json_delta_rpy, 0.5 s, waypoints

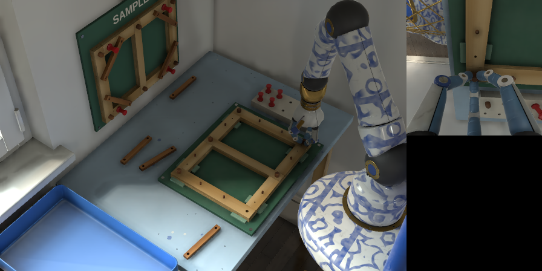R 364 -214 36, -2 0 -100, 89 -45 -2, 9, tips 0 -12 146, 11 7 146, -11 6 146. Base. Camera -116 966 1352, 41 -55 -72, -80 -59 0

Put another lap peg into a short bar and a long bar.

{"arm": {"position": {"x": 0.1, "y": -0.2, "z": -2.7}, "grip": 0.00, "thumb": {"thumb_x": 0.0, "thumb_y": 6.0, "thumb_z": -2.5}, "index": {"index_x": -7.4, "index_y": -5.1, "index_z": -4.0}, "middle": {"middle_x": 8.1, "middle_y": -4.6, "middle_z": -4.7}}, "base": {"forward": 0.2, "left": 0.0, "turn_left": 0.0}}
